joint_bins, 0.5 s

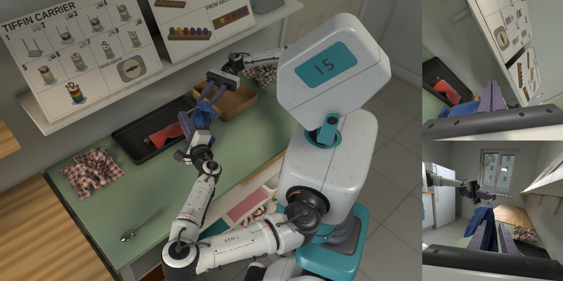R joints 94 61 -110 82 6 64 -105, 520 -166 1011, 9 99 -10, 100 -9 0, 34. L joints 93 48 -101 129 -15 -39 -7, 523 -8 1077, 73 -69 0, -24 -25 94, 2. Torso joints 290. Base. Camera 51 764 1942, 29 -61 -74, -90 -43 0

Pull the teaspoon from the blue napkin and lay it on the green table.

123 118 133 136 129 109 127 68 128 128 128 128 128 128 128 0 128 128 128 128
